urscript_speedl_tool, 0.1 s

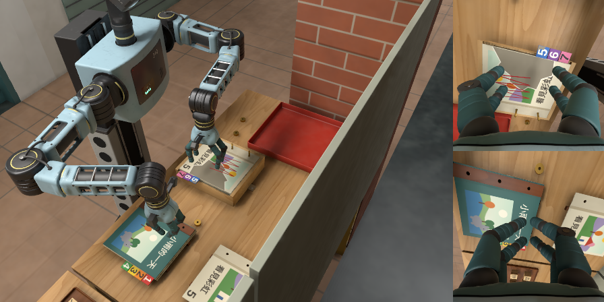R -204 917 608, 3 100 7, 94 0 -35, 5, tips 18 -11 131, 19 10 131, -19 10 131, -19 -10 131. L -107 918 867, -4 99 -10, -93 0 36, 74, tips 19 45 131, 19 -45 131, -19 -44 131, -19 44 131. Base. Camera 1048, -3 71 70, 100 5 0

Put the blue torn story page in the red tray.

speedl(in_tool([0.018, -0.002, 0.001, 0.00, 0.00, 0.00]), a=5) # right
rq_move(244) # right
set_thumb([0.000, 0.000, 0.000]) # right
set_index([0.000, 0.000, 0.000]) # right
set_middle([0.000, 0.000, 0.000]) # right
set_ring([0.000, 0.000, 0.000]) # right
speedl(in_tool([-0.019, -0.003, -0.004, 0.00, 0.00, 0.00]), a=5) # left
rq_move(87) # left
set_thumb([-0.002, -0.011, -0.005]) # left
set_index([0.000, 0.000, 0.000]) # left
set_middle([0.000, 0.012, 0.000]) # left
set_ring([0.000, 0.000, 0.000]) # left
set_base([0.000, 0.000, 0.00])
